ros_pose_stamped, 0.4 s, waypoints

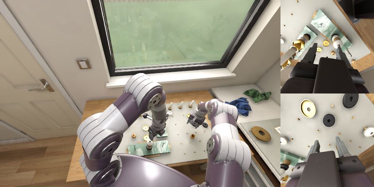R 557 -227 79, 0 0 -100, -35 -94 0, 56. L 330 28 197, -1 0 -100, -85 53 1, 65. Base. Camera 19 24 907, 64 22 -74, 32 -95 0
right_pose: {position: {x: 0.5573, y: -0.2271, z: 0.0793}, orientation: {x: 0.984, y: -0.178, z: -0.001, w: 0.001}}
right_gripper: {position: 0.0556}
left_pose: {position: {x: 0.3305, y: 0.0283, z: 0.1975}, orientation: {x: 0.483, y: -0.876, z: -0.004, w: 0.003}}
left_gripper: {position: 0.0653}
base: {forward: 0.0000, left: 0.0000, turn_left: 0.000}

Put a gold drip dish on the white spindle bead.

right_pose: {position: {x: 0.5572, y: -0.2270, z: 0.0793}, orientation: {x: 0.984, y: -0.178, z: -0.002, w: 0.001}}
left_pose: {position: {x: 0.3517, y: 0.0184, z: 0.1854}, orientation: {x: 0.181, y: -0.984, z: -0.003, w: 0.004}}
left_gripper: {position: 0.0652}
base: {forward: -0.0001, left: -0.0001, turn_left: 0.000}
